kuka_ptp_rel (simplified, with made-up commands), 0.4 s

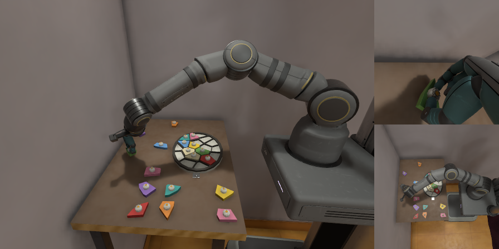R joints 18 63 40 68 97 -59 -83, 648 -35 884, 1 0 -100, 63 -78 0, 7, tips 14 24 91, 15 51 92, 5 36 59. Torso joints 577. Base. Camera 383 513 1289, 9 -88 -47, -99 -10 -1

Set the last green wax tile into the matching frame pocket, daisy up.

PTP_REL {A1 7.06, A2 -12.95, A3 -0.53, A4 21.46, A5 5.28, A6 -5.43, A7 20.99}
GRIP(3.9)
SET_thumb({thumb_x 0.9, thumb_y -0.5, thumb_z -0.3})
SET_middle({middle_x 0.1, middle_y 1.1, middle_z -1.2})
